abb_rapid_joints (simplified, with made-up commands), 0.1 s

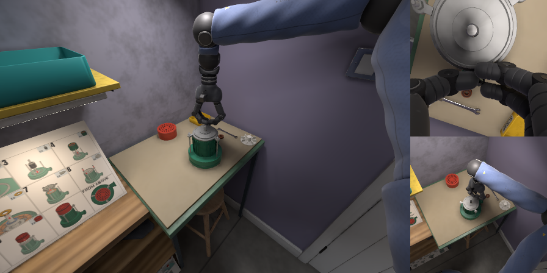R joints 123 29 -112 103 -79 29 102, 739 -118 161, -6 2 -100, 52 86 -2, 0, tips 0 -12 158, 15 4 157, -15 13 161. Torso joints 526. Base. Head -8 36. Camera 142 -17 537, 80 -12 -59, -15 -99 0
MoveAbsJ [122.5,28.9,-112.2,102.7,-78.7,29.4,101.9], v10, fine, tool0;
g_MoveTo 0.0;
Set_thumb [0.0,-11.7,158.3];
Set_index [15.2,4.4,157.0];
Set_middle [-15.2,13.3,161.0];
Set_torso [525.9];
Set_base [0.0,0.0,0.0];
Set_head [-8.4,36.2];

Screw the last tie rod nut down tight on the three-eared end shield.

MoveAbsJ [122.5,28.3,-112.6,102.0,-78.6,30.0,124.2], v30, fine, tool0;
Set_thumb [0.0,-5.2,154.2];
Set_index [15.2,4.6,157.0];
Set_middle [-15.2,4.1,156.4];
Set_torso [524.6];
Set_base [0.0,-0.1,0.0];
Set_head [-8.3,36.2];
